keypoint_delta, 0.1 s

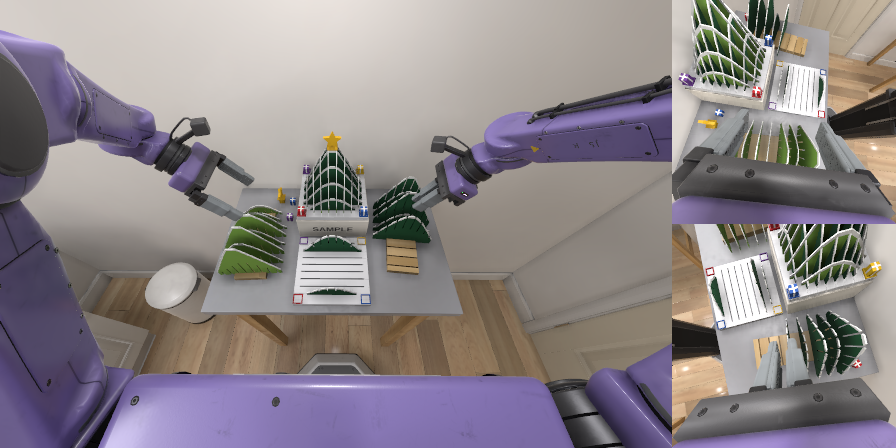R 203 414 360, -48 87 10, 10 -5 99, 13. L -210 369 340, 65 76 -1, -1 0 -100, 94. Base. Head 0 54. Camera 1502, 0 81 58, 100 0 0

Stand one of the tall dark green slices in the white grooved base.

R513498502501502501502502500 L499500500 B500500500 E501499
